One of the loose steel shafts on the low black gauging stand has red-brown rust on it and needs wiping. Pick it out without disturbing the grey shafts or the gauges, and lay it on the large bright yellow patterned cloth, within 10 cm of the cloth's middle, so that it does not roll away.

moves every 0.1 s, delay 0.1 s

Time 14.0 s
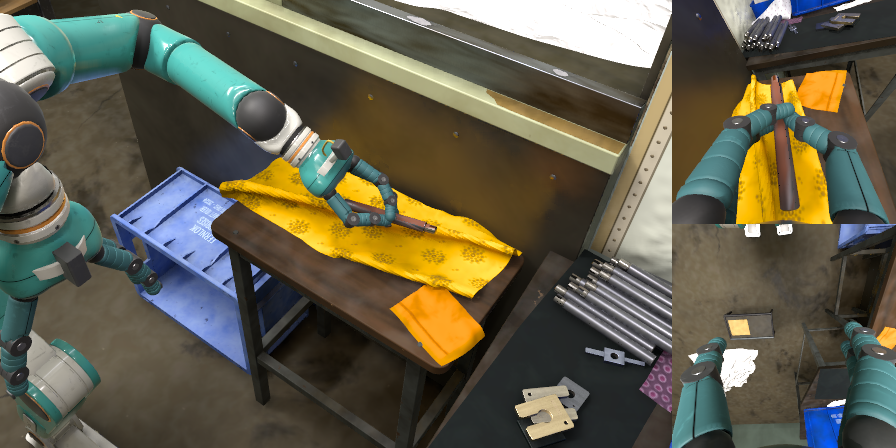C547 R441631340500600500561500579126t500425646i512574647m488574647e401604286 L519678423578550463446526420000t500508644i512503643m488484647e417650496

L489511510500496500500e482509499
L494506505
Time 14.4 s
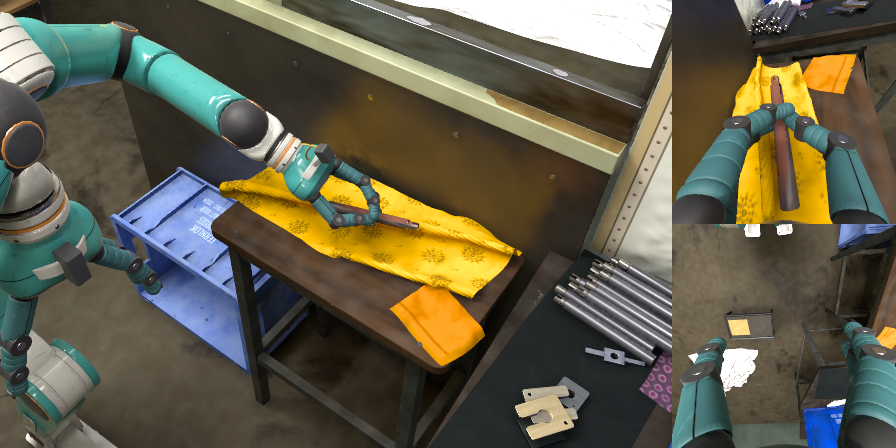C547 R441631340500600500561500579126t500425646i512574647m488574647e401604286 L514683427580550468451525417000t500508644i512503643m488484647e409654495

L500499500
L500500500
L500505500
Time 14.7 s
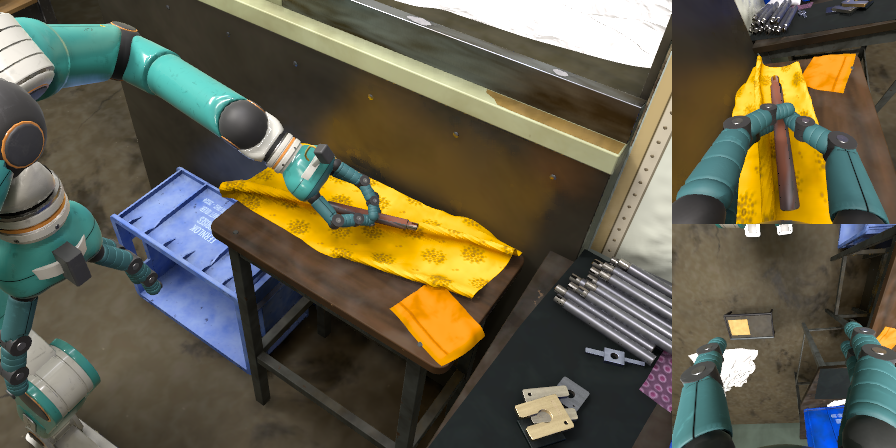C547 R441631340500600500561500579126t500425646i512574647m488574647e401604286 L514683427580550468451525417000t500508644i512503643m488484647e409654495

L500511499500499500500
L499517498500498500500
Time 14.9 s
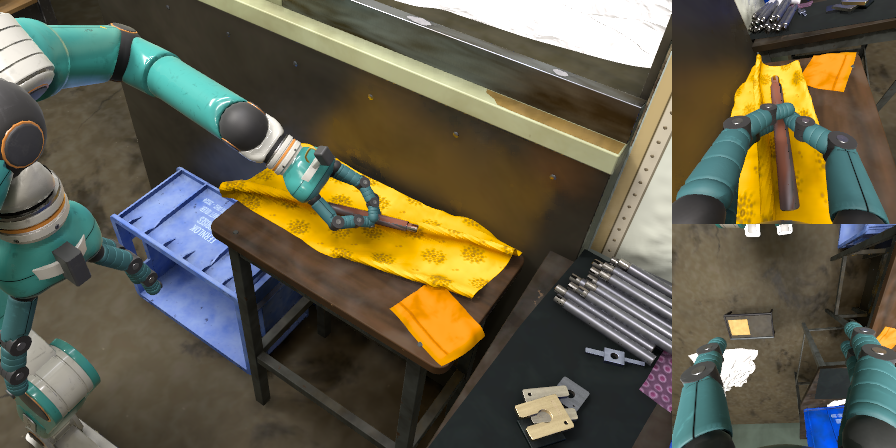C547 R441631340500600500561500579126t500425646i512574647m488574647e401604286 L514685427580550468451525417000t500508644i512503643m488484647e409654495

L499521498501497500500
L499521498
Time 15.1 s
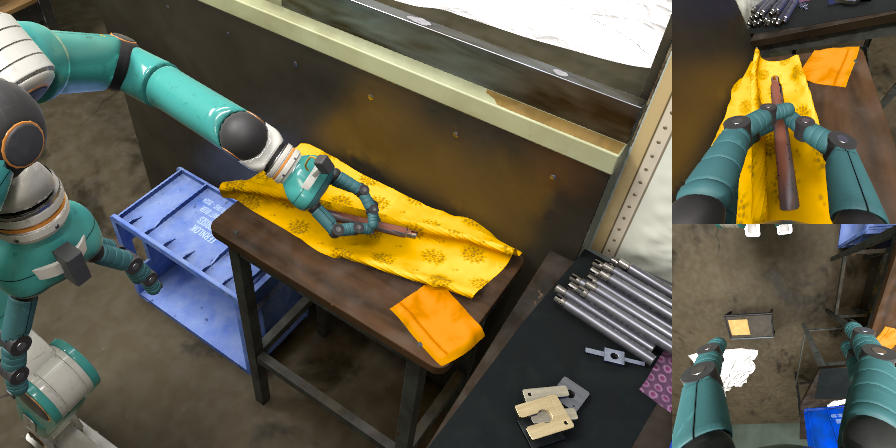C547 R441631340500600500561500579126t500425646i512574647m488574647e401604286 L514689427581550469452525416000t500508644i512503643m488484647e408658493

L499518499500499500500
L499512500
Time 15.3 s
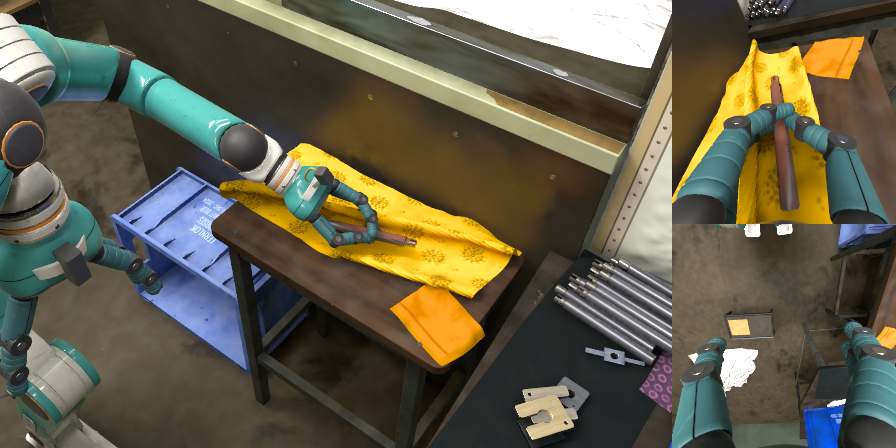C547 R441631340500600500561500579126t500425646i512574647m488574647e401604286 L514693426581550471453526415000t500508644i512503643m488484647e407662491

L499507500
L499504499
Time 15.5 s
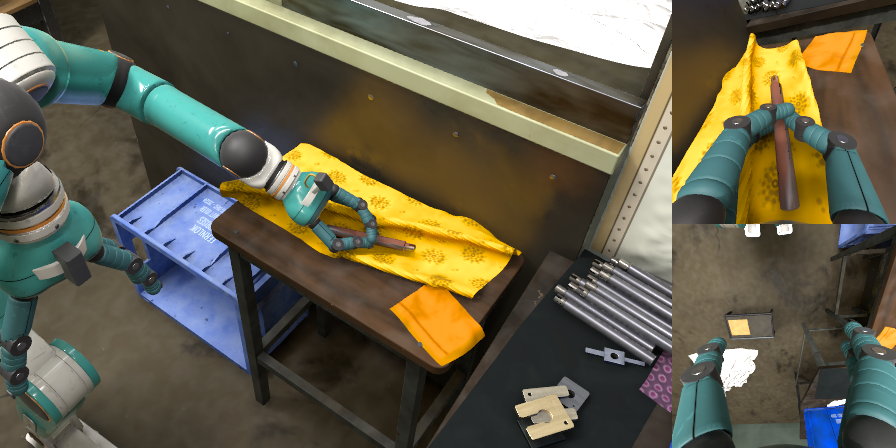C547 R441631340500600500561500579126t500425646i512574647m488574647e401604286 L514696426582550471454526415000t500508644i512503643m488484647e406664490

L500501500
hold
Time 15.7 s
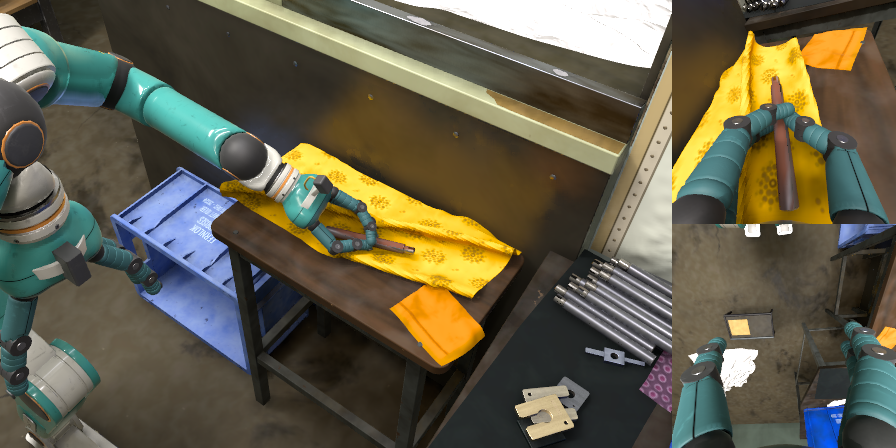C547 R441631340500600500561500579126t500425646i512574647m488574647e401604286 L514697426582550471454526415000t500508644i512503643m488484647e405664489

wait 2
L500501500
L500502500
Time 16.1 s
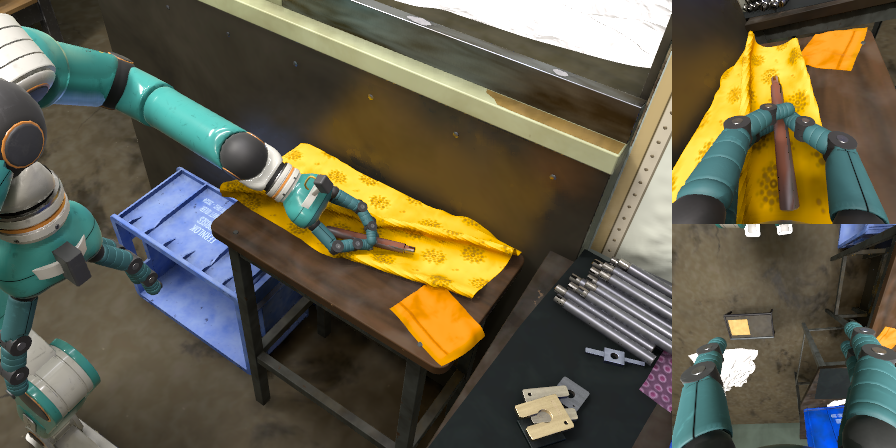C547 R441631340500600500561500579126t500425646i512574647m488574647e401604286 L514696426582550471454526415000t500508644i512503643m488484647e406664489

L499502500
hold
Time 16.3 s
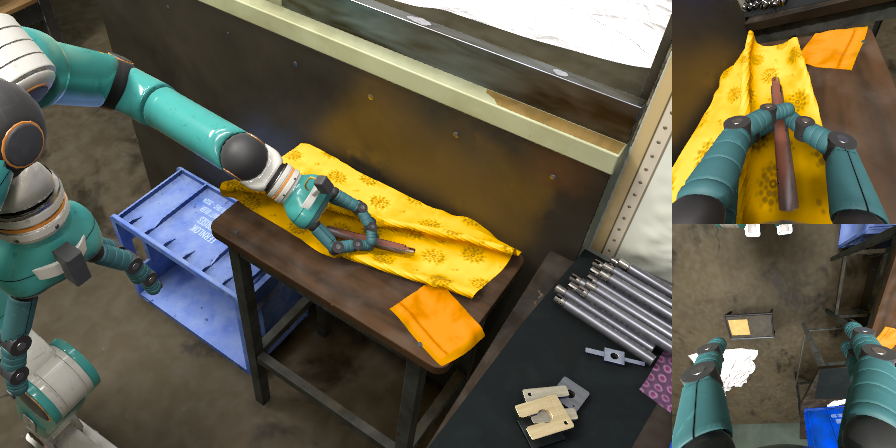C547 R441631340500600500561500579126t500425646i512574647m488574647e401604286 L514697426581550471454526415000t500508644i512503643m488484647e405665489

hold
hold
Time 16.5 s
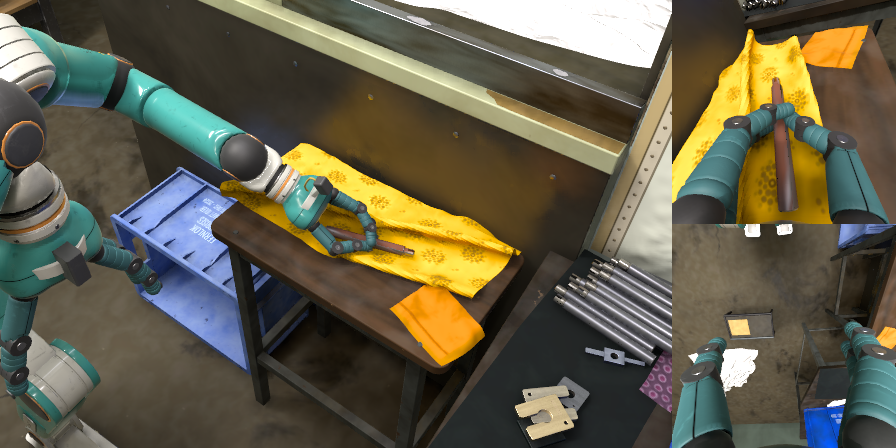C547 R441631340500600500561500579126t500425646i512574647m488574647e401604286 L514697426581550471454526415000t500508644i512503643m488484647e405665489

L500501500
L500502500
L500503500
hold
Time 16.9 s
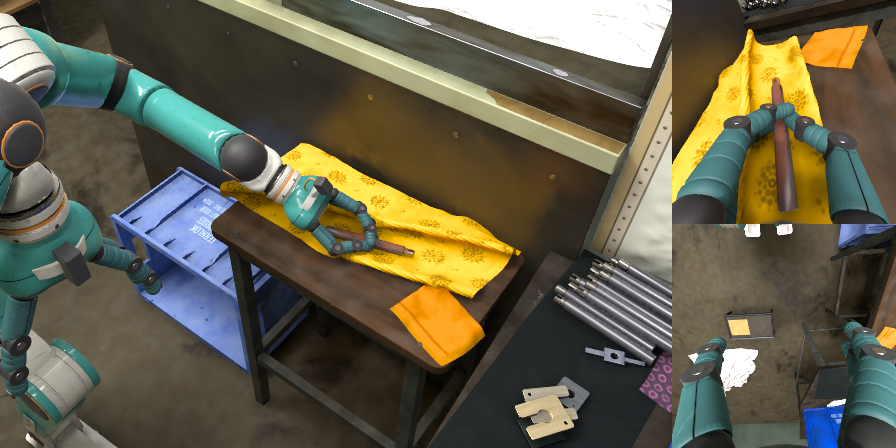C547 R441631340500600500561500579126t500425646i512574647m488574647e401604286 L514697426582550471454526415000t500508644i512503643m488484647e405665489

hold
L500501500t500486492i500506496m500517493
L500500500t500499498i500492501m500506497
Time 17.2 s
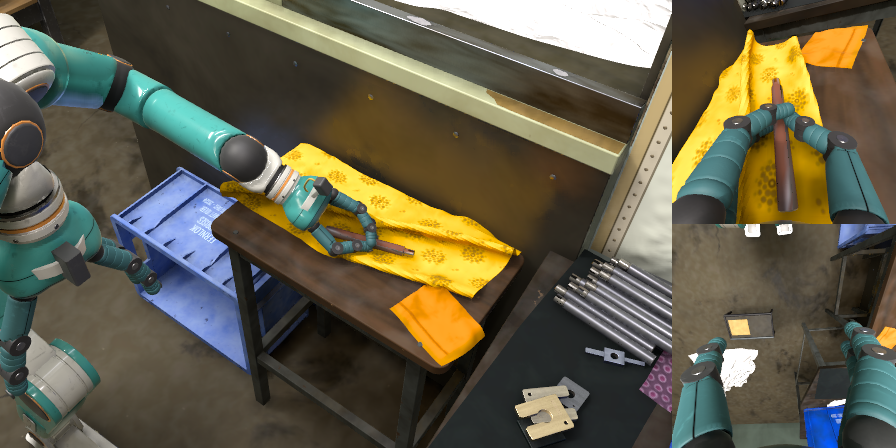C547 R441631340500600500561500579126t500425646i512574647m488574647e401604286 L514697426582550471454526415000t500508644i512503643m488484647e405665489

L500499500t500514501i500480503m500494499
L500498500t500518502i500474503m500489500
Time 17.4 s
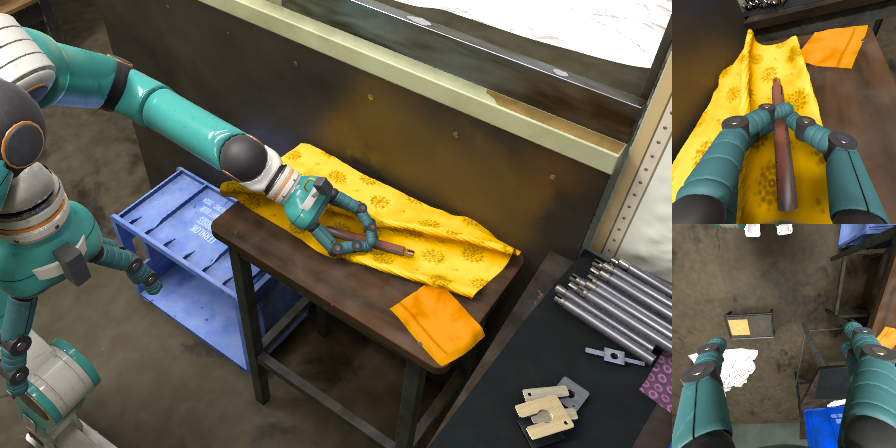C547 R441631340500600500561500579126t500425646i512574647m488574647e401604286 L514697426582550471454526415001t500510644i512500643m488483647e405665489

L500495500t500520502i500476503m500488501e502496503
L500491500t500511501i500485501m500492501e503494504
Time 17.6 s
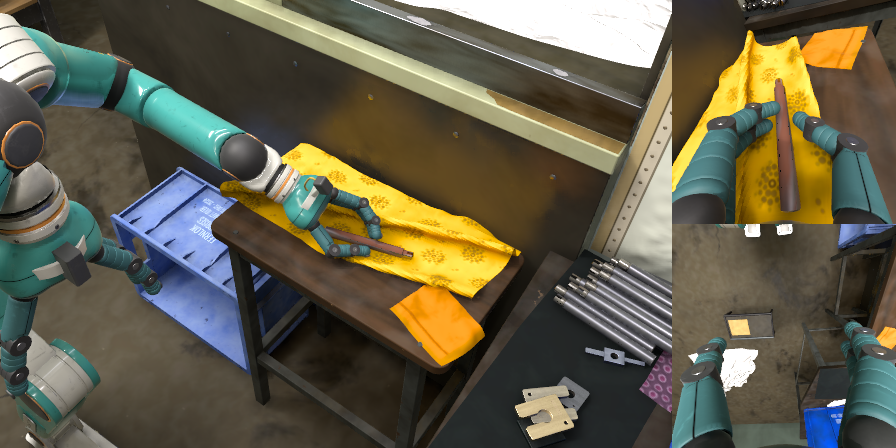C547 R441631340500600500561500579126t500425646i512574647m488574647e401604286 L514697426582550471454526415024t500521645i512484646m488478646e405665489

L501484500t500504500m500497500e505491506
L500477500e506488508
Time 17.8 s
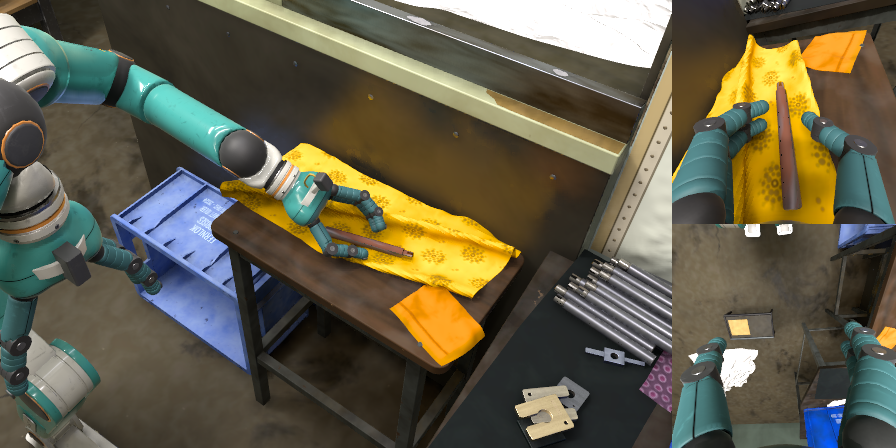C547 R441631340500600500561500579126t500425646i512574647m488574647e401604286 L514694426582550471454526415038t500529646i512475647m488473647e406663490

L498469502e505483511
L495463505e503478513
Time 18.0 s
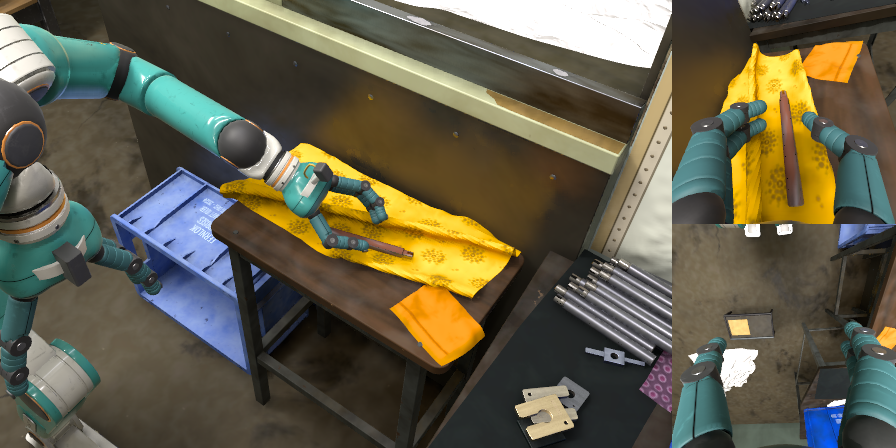C547 R441631340500600500561500579126t500425646i512574647m488574647e401604286 L513689427581550471454526415039t500529645i512473647m488473647e407661491

L491464509e497476514
L488469511e491476514
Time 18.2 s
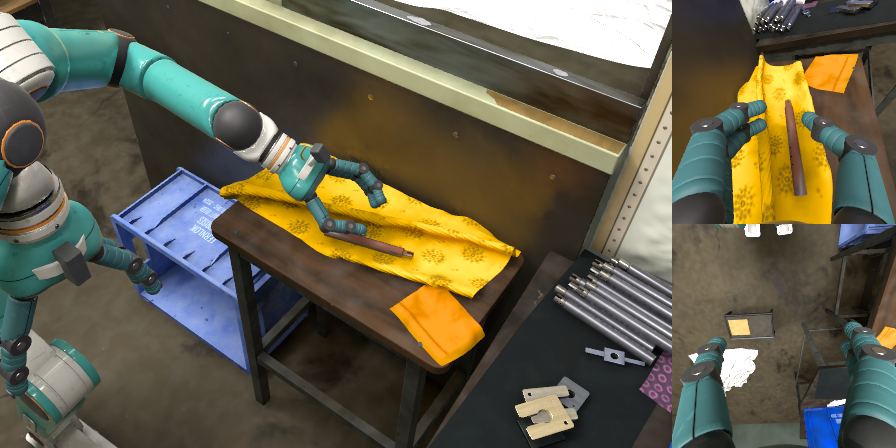C547 R441631340500600500561500579126t500425646i512574647m488574647e401604286 L512681428581550471454526415039t500529645i512473647m488473647e408656494

L489475511e489480512
L491482509e490486508
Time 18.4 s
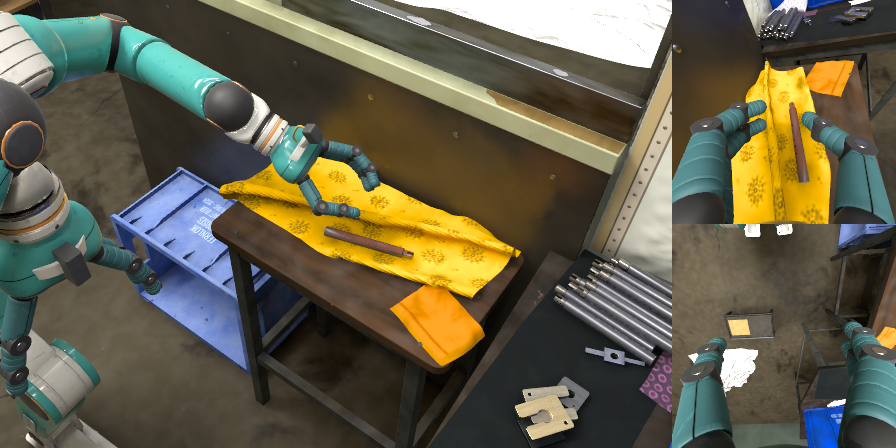C547 R441631340500600500561500579126t500425646i512574647m488574647e401604286 L509674430581550471454526415039t500529645i512473647m488473647e406651497

L495491505e494492504
Le498496502
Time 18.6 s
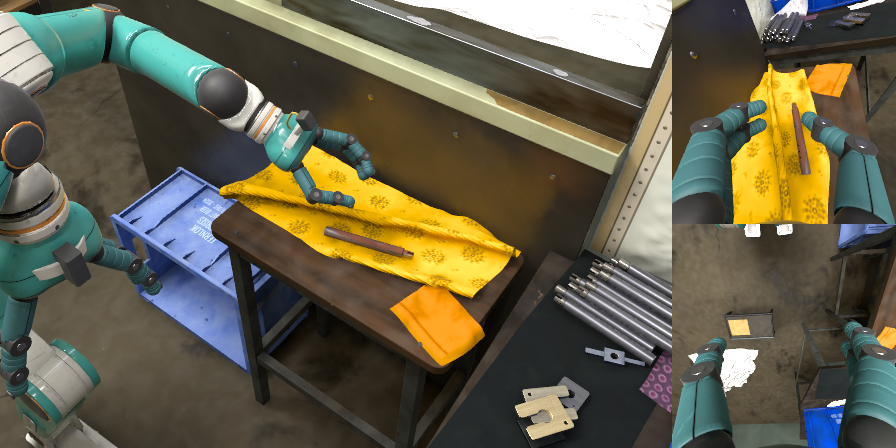C547 R441631340500600500561500579126t500425646i512574647m488574647e401604286 L507671432581550471454526415039t500528645i512473647m488473647e404648499

hold
L500500500
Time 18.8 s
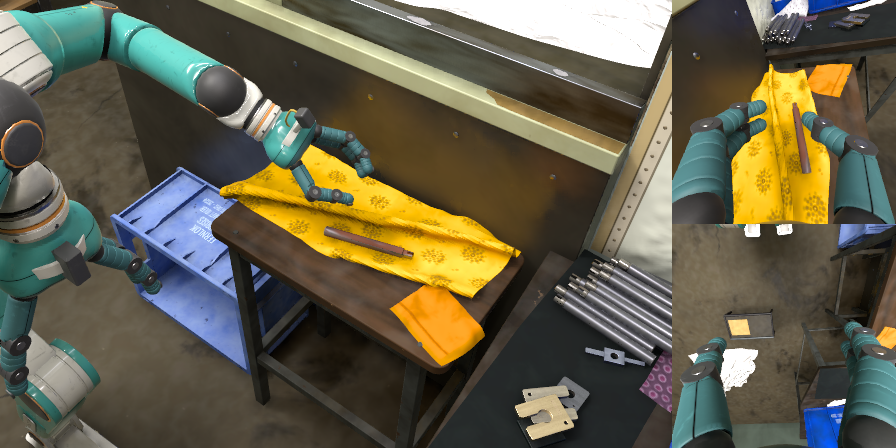C547 R441631340500600500561500579126t500425646i512574647m488574647e401604286 L507671432581550471454526415039t500528645i512473647m488473647e403647500

hold
hold
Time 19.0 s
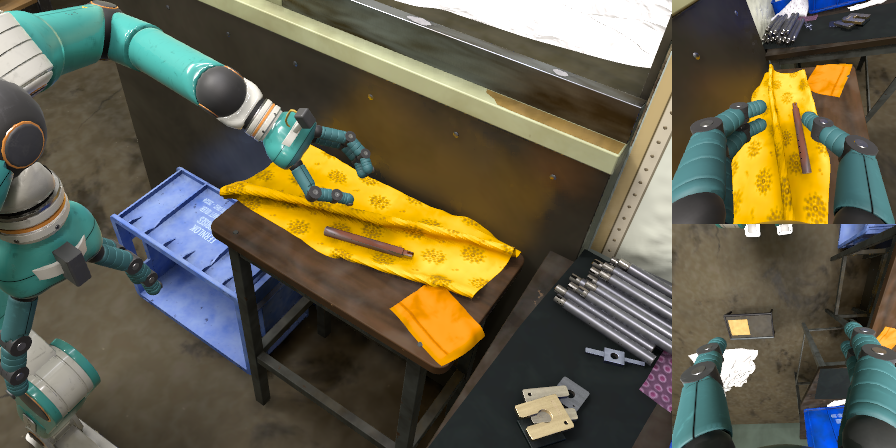C547 R441631340500600500561500579126t500425646i512574647m488574647e401604286 L507671432581550471454526415039t500528645i512473647m488473647e403647500

hold
hold
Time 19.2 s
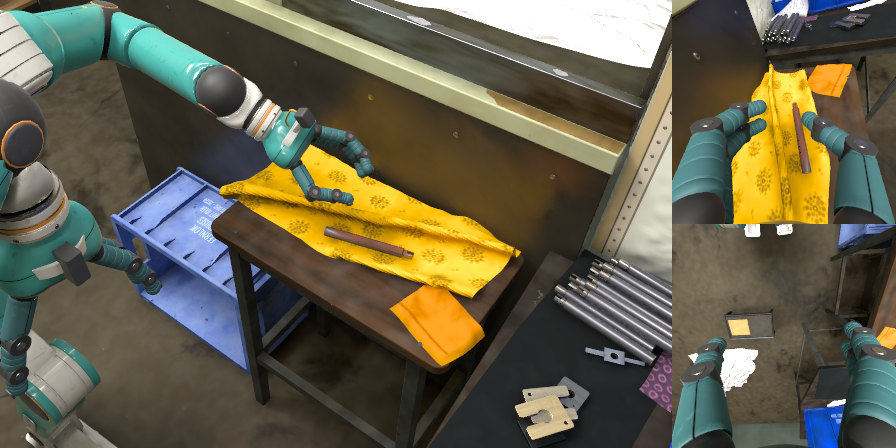C547 R441631340500600500561500579126t500425646i512574647m488574647e401604286 L507671432581550471454526415039t500528645i512473647m488473647e403647500

hold
hold
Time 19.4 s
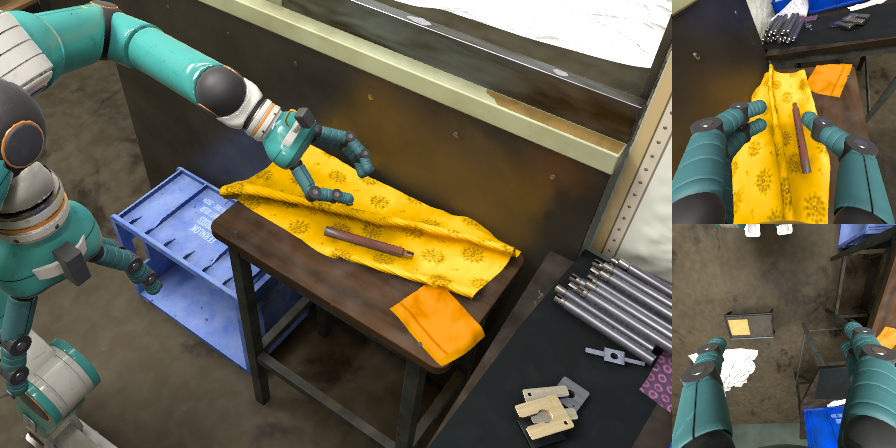C547 R441631340500600500561500579126t500425646i512574647m488574647e401604286 L507671432581550471454526415039t500528645i512473647m488473647e403647500

hold
hold
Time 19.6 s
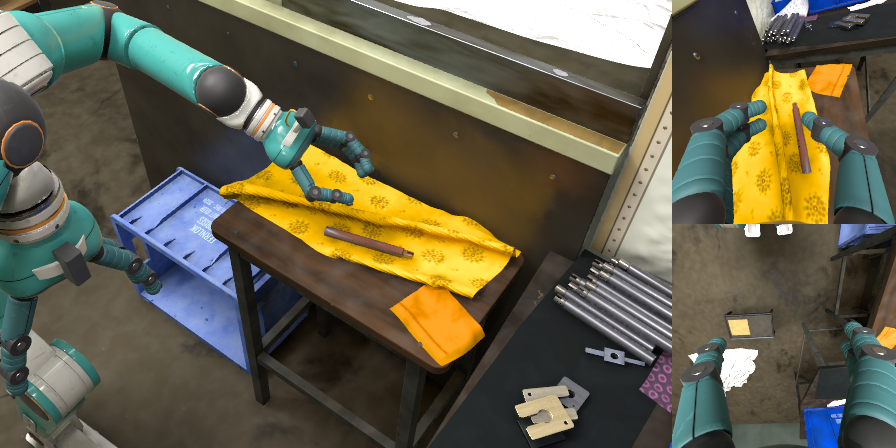C547 R441631340500600500561500579126t500425646i512574647m488574647e401604286 L507671432581550471454526415039t500528645i512473647m488473647e403647500

done
